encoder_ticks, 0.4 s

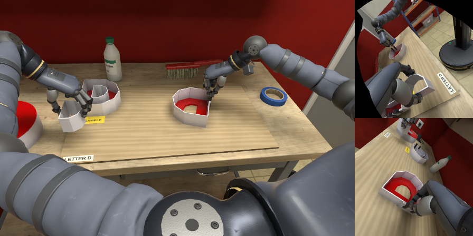R joints 71 33 -65 85 82 -66 -17, 602 -80 93, 2 1 -100, 46 89 2, 0, tips 13 41 124, 17 51 125, 6 44 67, -10 42 59, -22 41 54. L joints 79 51 -64 54 112 -104 -91, 559 394 134, 0 0 -100, 15 99 0, 49, tips 15 -15 124, 24 -78 125, 6 -79 125, -10 -43 56, -22 -41 51. Torso joints 710. Base. Camera -5 281 587, 69 -27 -67, -30 -95 6
2851,2420,1314,3015,2980,1298,1852,0,13,41,124,17,51,125,6,44,67,-10,42,59,-22,41,54,2953,2632,1317,2659,3317,868,1011,49,15,-15,124,24,-78,125,6,-79,125,-10,-43,56,-22,-41,51,710,0,0,2048

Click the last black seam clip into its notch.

2856,2418,1314,3012,2986,1284,1853,0,16,53,120,19,37,119,6,45,63,-10,43,56,-22,42,51,2942,2662,1308,2748,3342,963,1147,34,17,-37,120,23,-65,123,6,-68,122,-10,-43,56,-21,-41,51,708,0,0,2048
